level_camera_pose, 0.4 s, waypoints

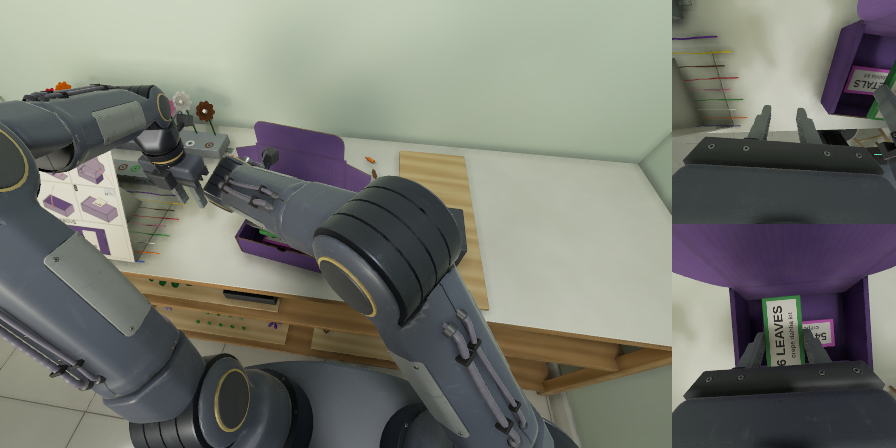R -129 542 427, 13 89 43, 96 -1 -28, 54. L -316 507 445, 0 100 0, 96 0 -26, 36. Base. Camera 1403, 0 80 60, 100 0 0
R468635357513589543596499472054 L421627361500600500596500474036 B500500500

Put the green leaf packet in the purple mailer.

R466650359513589544596500472050
